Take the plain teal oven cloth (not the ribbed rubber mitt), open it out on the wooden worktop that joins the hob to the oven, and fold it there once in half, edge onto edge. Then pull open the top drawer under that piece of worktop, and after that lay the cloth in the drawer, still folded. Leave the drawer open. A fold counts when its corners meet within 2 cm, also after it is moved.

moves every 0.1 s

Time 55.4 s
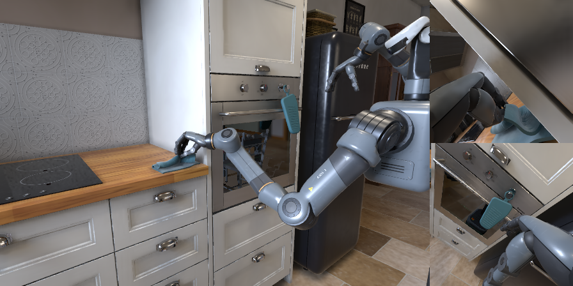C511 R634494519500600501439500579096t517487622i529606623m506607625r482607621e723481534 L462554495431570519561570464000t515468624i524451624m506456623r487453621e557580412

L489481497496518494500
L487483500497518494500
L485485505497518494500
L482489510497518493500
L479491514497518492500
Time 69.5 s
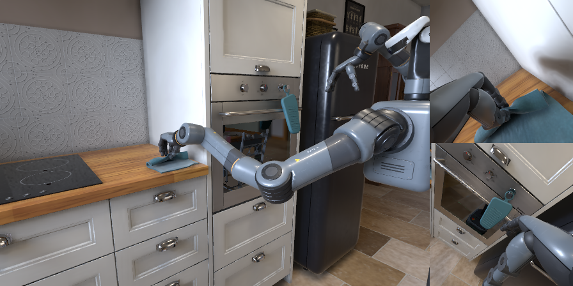C511 R634494519501600501439500579096t517487622i529606623m506607625r482607621e723481534 L449558502463583541555555437001t517471623i523455623m506453624r487453621e538556406

L510501489503498502500
hold
hold
hold
hold
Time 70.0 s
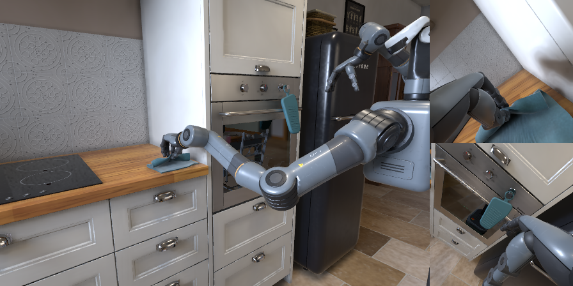C511 R634494519501600501439500579096t517487622i529606623m506607625r482607621e723481534 L450558501462582542555557439001t517471623i523455623m506453624r487453621e540559402

hold
hold
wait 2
L504503495504499503500
L508505490507498506500
L510506487508498508500m500504498
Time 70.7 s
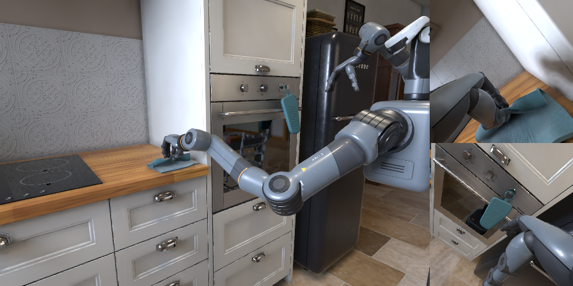C511 R634494519501600501439500579096t517487622i529606623m506607625r482607621e723481534 L452559499458578546553562442001t517471623i523455623m506453624r487453621e543563400

L509505487509498508500
L509506487509498507500
L509506489508498507500
L506504493
L502502497501499501500
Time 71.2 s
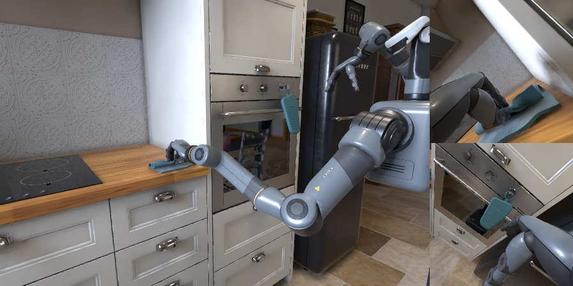C511 R634494519501600501439500579096t517487622i529606623m506607625r482607621e723481534 L457562494448566554546575453001t517471623i523454623m506453624r487453621e554575397

hold
hold
hold
L504501498501498501500
L507503496502496502500
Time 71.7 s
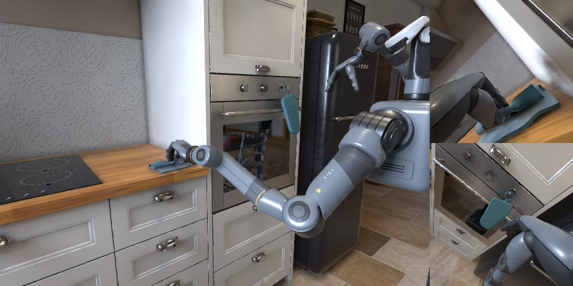C511 R634494519501600501439500579096t517487622i529606623m506607625r482607621e723481534 L458562493446565553546576455001t517471623i523454623m506453624r487453621e555576398

L508504495502495502500
L507502495501495502500
L505502497
hold
hold
hold
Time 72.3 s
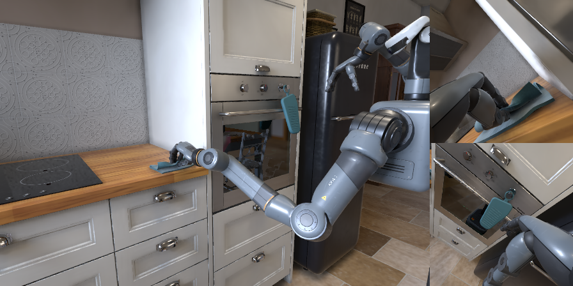C511 R634494519501600501439500579096t517487622i529606623m506607625r482607621e723481534 L460563492442563551547578458001t516471623i523454623m506453624r487453621e562583401

L500499500m500504498
L500497499t501490498i500498501m500497500r499494501
L501497499t501499500i501486503m500485501r499486501
L501497499t500506500i502478502m500480501r498479501
L502497498t500509501i502477500m500484500
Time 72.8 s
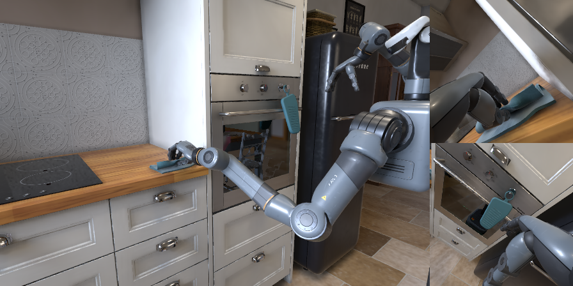C511 R634494519501600501439500579096t517487622i529606623m506607625r482607621e723481534 L460562491442563551547578458017t517472623i525440627m506437625r486437622e562582401

L504497496t500508500m500488499r499492499
L507497493i501492498r499495499
L509496490500501500500t500501500i500498500
L510495488
L510493486500502500500
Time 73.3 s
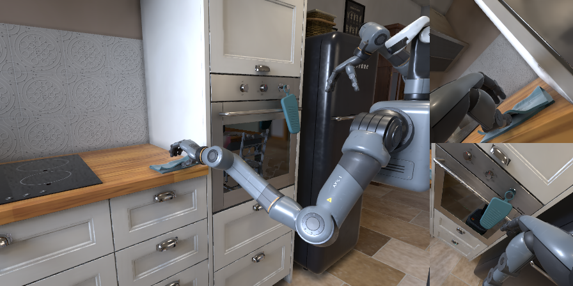C511 R634494519501600501439500579096t517487622i529606623m506607625r482607621e723481534 L465560486442563552546578457033t517478624i526429625m506429624r485429621e563582396

L510487482500504500500
L509480479500506499500
L508477478499507499500
L508477479499507499500
L505485487
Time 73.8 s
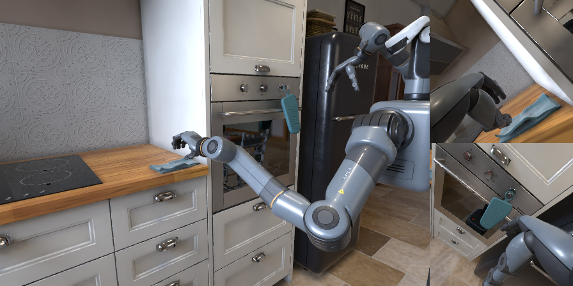C511 R634494519501600501439500579096t517487622i529606623m506607625r482607621e723481534 L469550476449564557543577452033t517478624i526429625m506429624r485429621e561571377

L502494496
hold
hold
hold
hold
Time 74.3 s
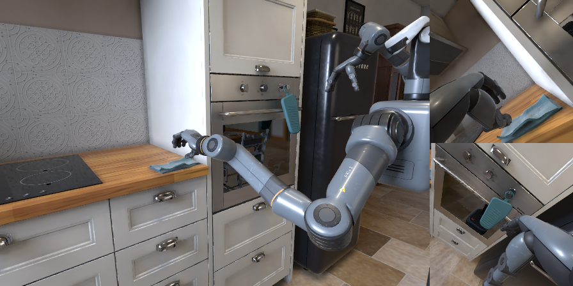C511 R634494519501600501439500579096t517487622i529606623m506607625r482607621e723481534 L469549476449564557543577452033t517478624i526429625m506429624r485429621e560569375

L485503500499500499500
L470506501498501498500
L463508501498501498500
L464508501498500498500
L467507501497500498500
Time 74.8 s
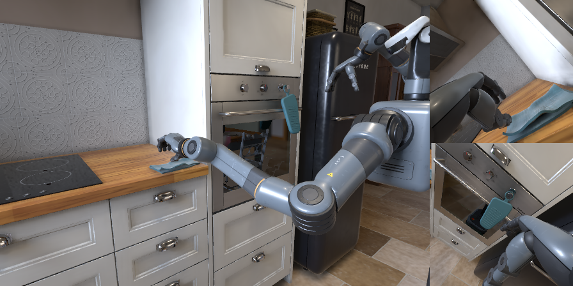C511 R634494519501600501439500579096t517487622i529606623m506607625r482607621e723481534 L453553476452568555545573449033t517478624i526429625m506429624r485429621e551560376

L471508501
L481511500499499499500
L490515499
L497515497
L500512497
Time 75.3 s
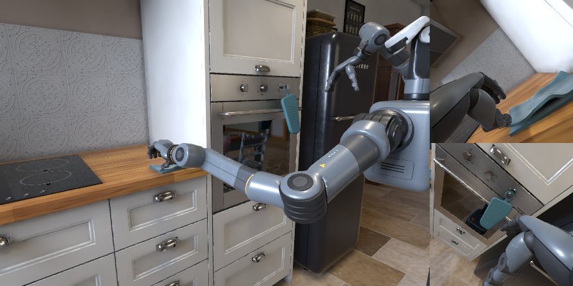C511 R634494519501600501439500579096t517487622i529606623m506607625r482607621e723481534 L446559475452569554546572448033t517478624i526429625m506429624r485429621e547554379

L501511496
L501508496
L501500495
L503491494500500501500
L508487486503501503500
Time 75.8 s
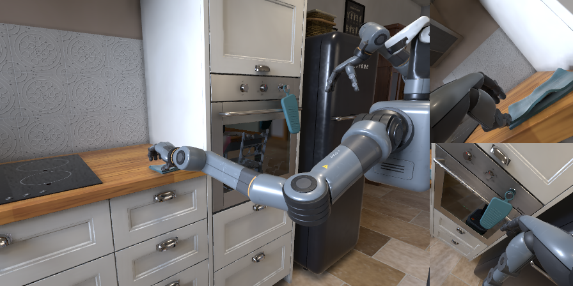C511 R634494519501600501439500579096t517487622i529606623m506607625r482607621e723481534 L447559472452569554545573448032t517477624i526429625m506429624r485429621e548555377

L513487477506501505500
L517489473507501506500
L517490473507501506500
L510494483
L503498495
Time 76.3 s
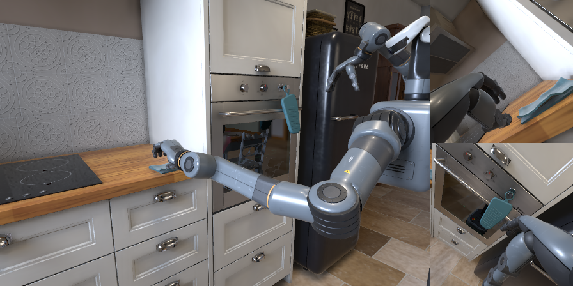C511 R634494518501600501439500579096t517487622i529606623m506607625r482607621e723481534 L454554461447559561538581455033t517478624i526429625m506429624r485429621e557555365

hold
L500500501
L500500500501500501500t500502500i500498500m500498500r500497500
L500498498506500505500t500504500i500496500m500496500r500496500
L498496496512500509500
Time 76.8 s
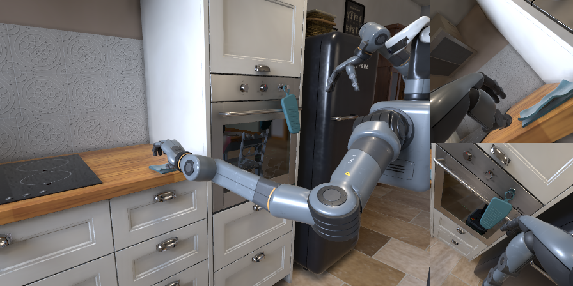C511 R634494519500600501439500579096t517487622i529606623m506607625r482607621e723481534 L454553461445553565534585460037t517480624i526426625m506426624r485426621e558557366

L498495496514500511500r500498500
L498496496514500511500
L499495497515500511500
L500495497515500511500
L501495497515500511500
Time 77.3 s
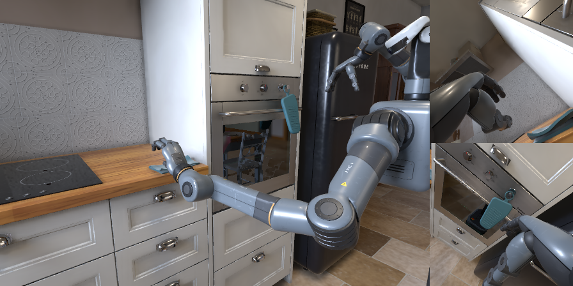C511 R634494519500600501439500579096t517487622i529606623m506607625r482607621e723481534 L454550460438521575514598484040t517481624i526425625m506425624r485425621e560565371

L501495496515500511500
L502495496514500511500
L502494496514500511500
L502494497515500511500
L503494497515500511500
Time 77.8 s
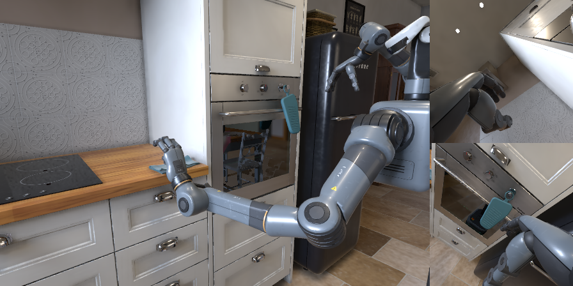C511 R634494519501600501439500579096t517487622i529606623m506607625r482607621e723481534 L455545458437487577494599511040t517481624i526425625m506425624r485425621e558570379

L503495497514500511500
L504494496514501512500
L504494496514501512500
L504494497514500512500
L505493497515500511500
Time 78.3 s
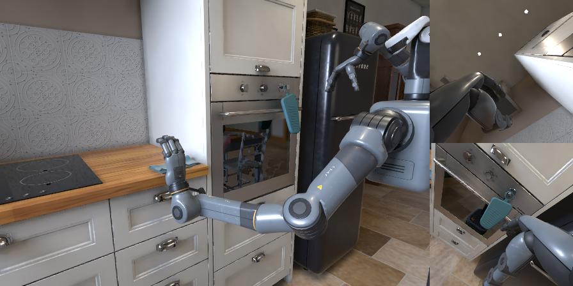C511 R634494519501600501439500579096t517487622i529606623m506607625r482607621e723481534 L457541455445455570473589536040t517481624i526425625m506425624r485425621e554573392

L506493497514500511500
L505493497514500512500
L505494498513500511500
L504496499508500507500
hold
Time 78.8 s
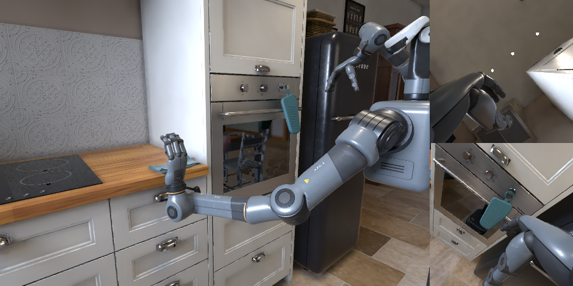C511 R634494519501600501439500579096t517487622i529606623m506607625r482607621e723481534 L460537454455433559459574553040t517481624i526425625m506425624r485425621e549572406

hold
hold
L499500500
hold
R500501500 L500501500
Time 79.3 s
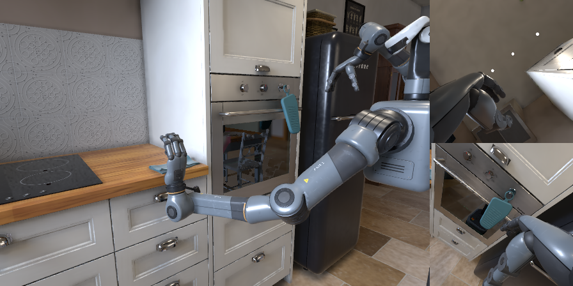C511 R634494519501600501439500579096t517487622i529606623m506607625r482607621e723481534 L460537454455433559459574553040t517481624i526425625m506425624r485425621e549572406

R500504500e501504499 L501504500e499504498
R500509500e501510499 L501510500e499509498
R500514500e501515499 L500514500e500515499
R500518500e501519500 L499518500e500519501
R501523500e501522500 L500523500e500521502
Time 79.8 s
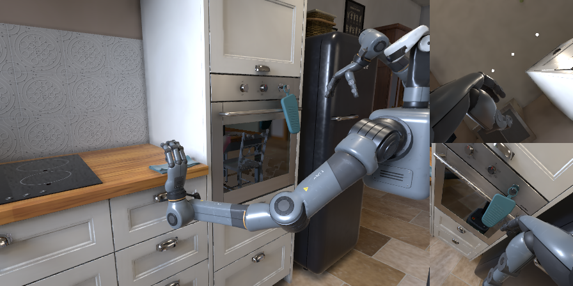C511 R634501519500600501439500579096t517487622i529606623m506607625r482607621e724487533 L460545454455433559459574553040t517481624i526425625m506425624r485425621e549577406

R501526500e502523500 L500526500e500521503
R500524500e501522500 L500524500e499520502
R500520500e500521500 L500520500e499520500
R500520500e500521500 L500519500e500521499
R500520500e500521500 L500520500e500521500
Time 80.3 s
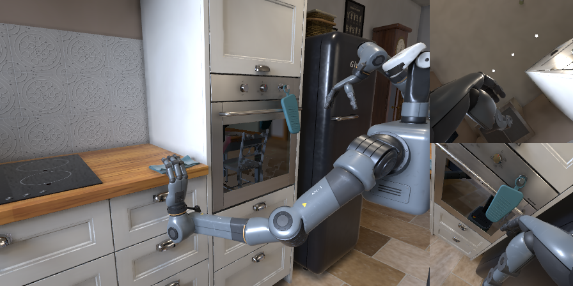C511 R634514519501600501439500579096t517487622i529606623m506607625r482607621e724499534 L460557454455433559459574553040t517481624i526425625m506425624r485425621e548588407

R500521500e500521500 L500522500e500521501
R500522500e501521500 L500522500e500521501
R500521500e500521500 L500520500e500520500
R500519500e500520500 L500519500e500520499
R500520500e500521500 L500520500e500520500
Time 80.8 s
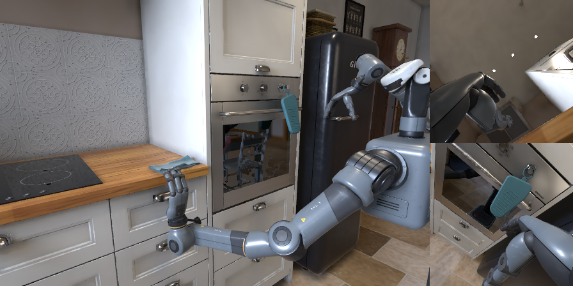C511 R634525519500600501439500579096t517487622i529606623m506607625r482607621e724510533 L460568454455433559459574553040t517481624i526425625m506425624r485425621e548599407

R500520500e500521500 L500520500e500521500
R500520500e500521500 L500520500e500521500
R500521500e500521500 L501521500e500521500
R500520500e500520500 L500520500e500520500
R500520500e500521500 L500520500e500520500
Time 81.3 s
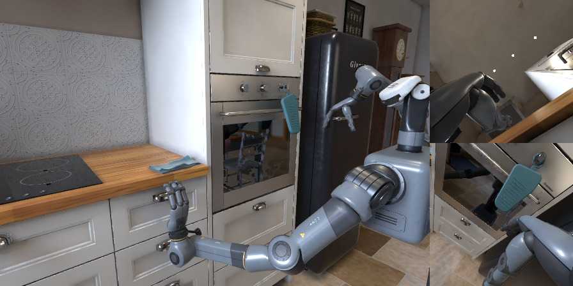C511 R634536519501600501439500579096t517487622i529606623m506607625r482607621e724521533 L460579454455433559459574553040t517481624i526425625m506425624r485425621e549611407

R500520500e500521500 L500520500e500520500
R500520500e500521500 L500521500e500520500
R500520500e500521500 L500520500e500521500
R500520500e500521500 L500520500e500521500
R500521500e501521500 L501520500e500521500
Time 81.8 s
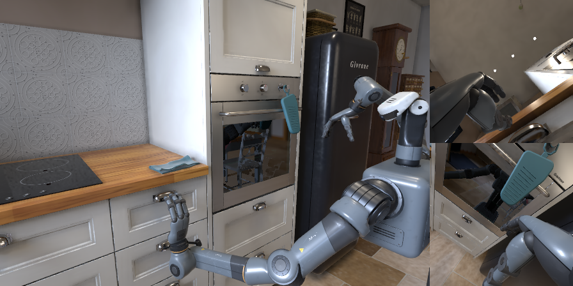C511 R634547519501600501439500579096t517487622i529606623m506607625r482607621e724532534 L460590454455433559459574553040t517481624i526425625m506425624r485425621e548622407

R501520500e501520500 L500520500e500520499
R501517500e499520500 L500517500e500520498
R500512499e498517500 L500512500e500519497
R500507499e498511500 L500507500e500512498
hold
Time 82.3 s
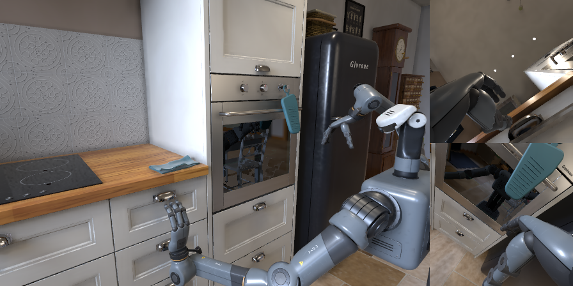C511 R634554519501600501439500579096t517487622i529606623m506607625r482607621e724541533 L460597454455433559459574553040t517481624i526425625m506425624r485425621e549631406

hold
R500501500
hold
hold
L497500506501501500500
L493499513
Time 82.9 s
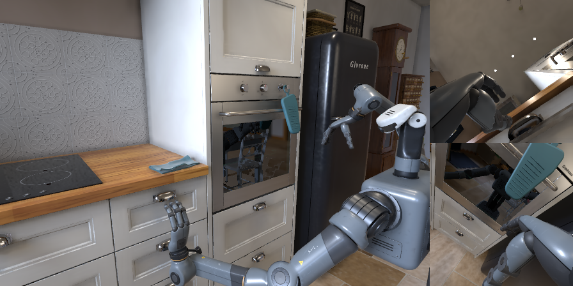C511 R634554519501600501439500579096t517487622i529606623m506607625r482607621e724541534 L460597455455433559459574553040t517481624i526425625m506425624r485425621e548631407

L492498517
L492498517
L492497515
L492497514
L494495510
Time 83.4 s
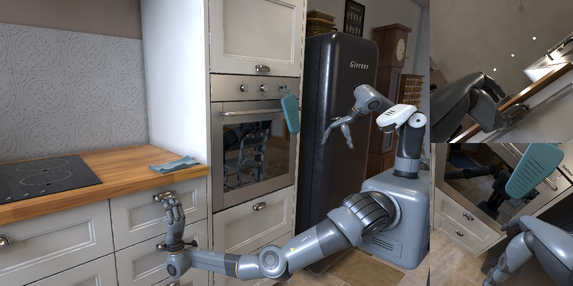C511 R634554519501600501439500579096t517487622i529606623m506607625r482607621e724541534 L455596463455433559459574554040t517481624i526425625m506425624r485425621e544625419

L497492506
L499490503
L499488502t500503500
L499487501
L500487501t500505500
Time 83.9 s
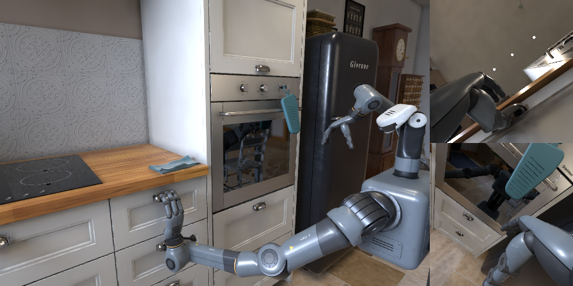C511 R634554519501600501439500579096t517487622i529606623m506607625r482607621e724541534 L454591464455433559459574554037t517478623i526425625m506425624r485425621e543625418

hold
L500496501t500506501
Lt499506501
hold
Lt499504501i500504500m500502500r500503500
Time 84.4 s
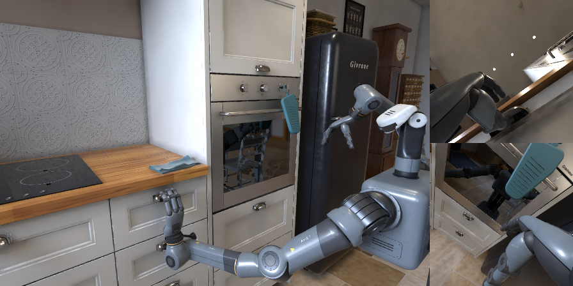C511 R634554518501600501439500579096t517487622i529606623m506607625r482607621e724541534 L454589464455433559459574553039t517480623i526425625m506425624r485425621e543625417

L499499502t500502500i499506499m500505500r500505500
hold
L499499503i499506500m500505500r500505500
L499499503m500505500r500505500
L499499503r500505500
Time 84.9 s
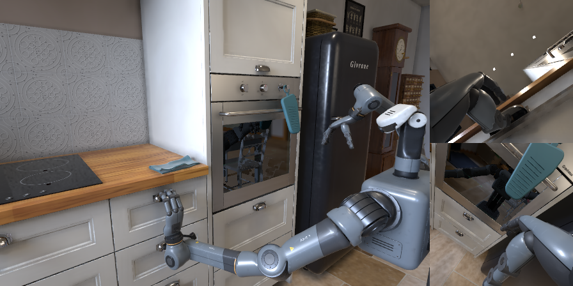C511 R634554518501600501439500579096t517487622i529606623m506607625r482607621e724541534 L454589464455433559459574553029t517477622i525433625m506432624r486433621e543625418

L499498503i500505500m500505500r500505500
L499498503i499506500m500505500r500505500
Lr500505500
Li499506500m500505500r500505500
Li499506499m500505500r500505500
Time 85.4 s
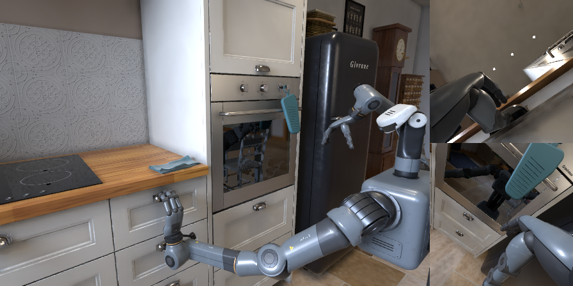C511 R634554518501600501439500579096t517487622i529606623m506607625r482607621e724541534 L454589465455433559459574553020t518476622i525441625m506439624r486440621e543625418

Li499506499m500505500r500505500
Li499506500m500505500r500505500
Lm500505500r500505500
Li500504500m500505500r500505500
Lt499501501i500502499m500503500
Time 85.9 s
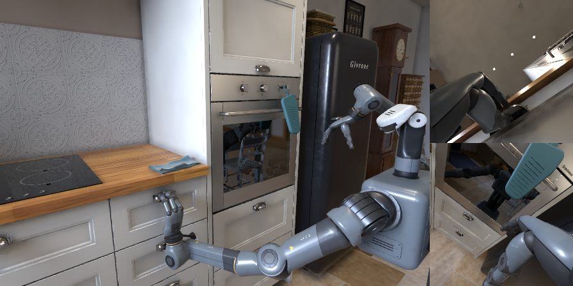C511 R634554518501600501439500579096t517487622i529606623m506607625r482607621e724541534 L454589465455433559459574553013t518476622i524448625m506446625r487447621e543625418

Lt500491500i500506498m500501499r500505500
Lt501479495i499512495m500504497
Lt503468488i499517491m500507495
Lt504470488i499516491m500507496r500506497
L503498497t504470487i498519490m500507497r501507496
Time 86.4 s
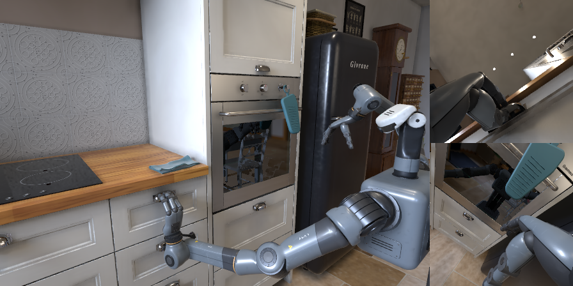C511 R634554519501600501439500580096t517487622i529606623m506607625r482607621e724541534 L453589466455433559459574554001t517469622i524452623m506451622r487451621e543624419

L506497493t504470488
L508497489
L510497486t505469487i498518491m500505498r500505498
L511497485
R502499499 L510497486
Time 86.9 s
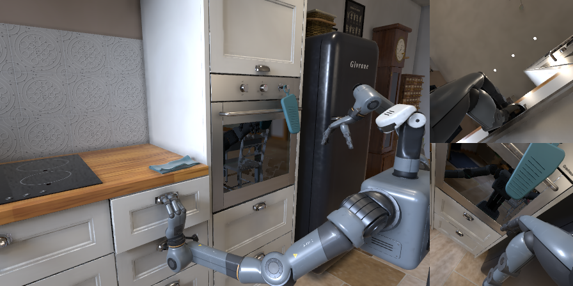C511 R634554519501600501439500579096t517487622i529606623m506607625r482607621e724541534 L457589461455432558459573554001t517470622i523453624m506452622r487452621e545628413

L506497491
hold
L500497500
hold
L500497499
L507497489
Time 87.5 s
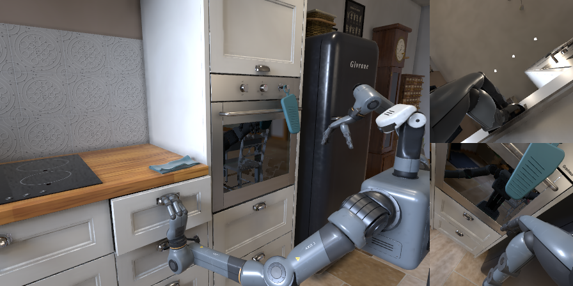C511 R634554519501600501439500579096t517487622i529606623m506607625r482607621e724541534 L459589459456432558459573554002t517470622i523453624m506452622r487452621e546629410

L518497475
L526497464498500499500
L528497461e526511448
L528497462
L527497463498500499500
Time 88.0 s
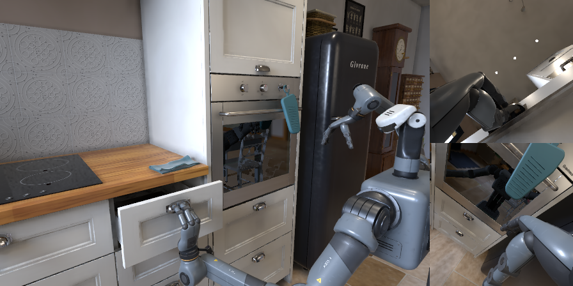C511 R634554519501600500439500579096t517487622i529606623m506607625r482607621e724541534 L472589442455433559459574553002t517470622i523453624m506452622r487452621e557635389

L527497463
L527497463
L527497463499500499500
L527497464e531496465
L527497463498500499500
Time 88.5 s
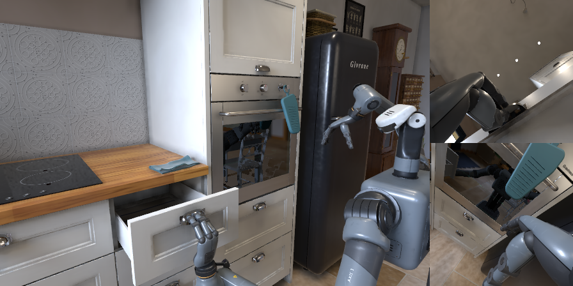C511 R634554519501600501439500579096t517487622i529606623m506607625r482607621e724541534 L485590424454434559460575553002t517470622i523453624m506452622r487452621e573637372

L527497464t505468487i498519490
L528497464498500499500
L527497464
L520497474
hold
